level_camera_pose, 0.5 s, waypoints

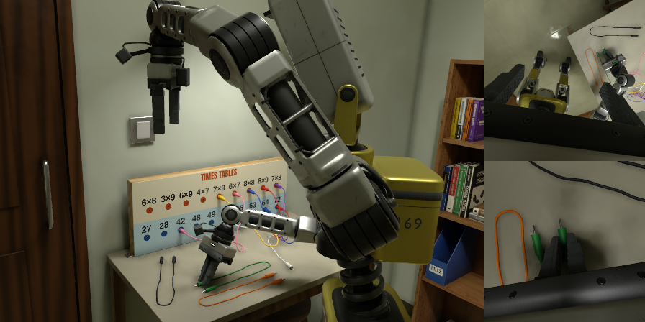R -91 653 1115, -36 88 -30, -64 0 77, 10. L -150 145 863, 0 100 0, 9 0 100, 110. Base. Camera 668, 1 25 97, 100 -3 0
R477663529464588470436500577010 L462536466500600500509500600110 B500500500

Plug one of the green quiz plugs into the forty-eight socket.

R477650536459588478452500588000
